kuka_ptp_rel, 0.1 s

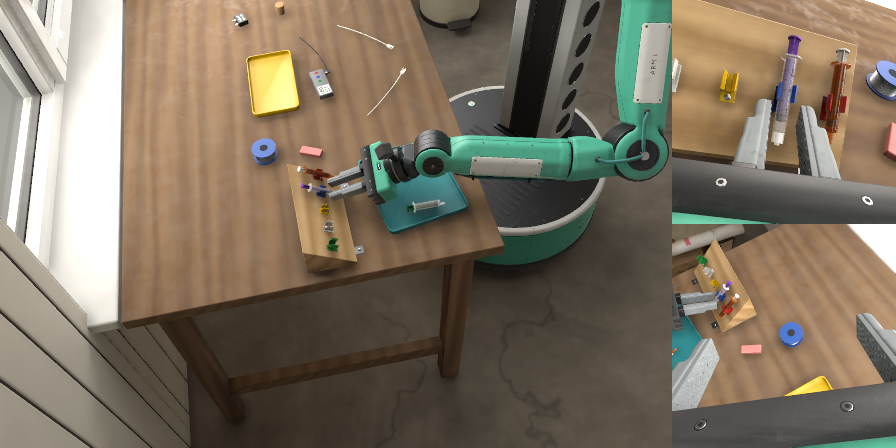R joints 37 39 -7 126 -121 93 7, 581 -258 331, 66 41 -63, 55 -83 4, 110. L joints 33 28 -53 95 -152 27 24, 683 29 50, 70 -61 -37, -61 -78 13, 21. Torso joints 588. Camera 1179 692 1117, -34 -46 -82, -71 69 -10

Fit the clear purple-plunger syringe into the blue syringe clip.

L: PTP_REL {A1 -0.01, A2 0.07, A3 0.02, A4 0.10, A5 0.04, A6 0.03, A7 0.00}
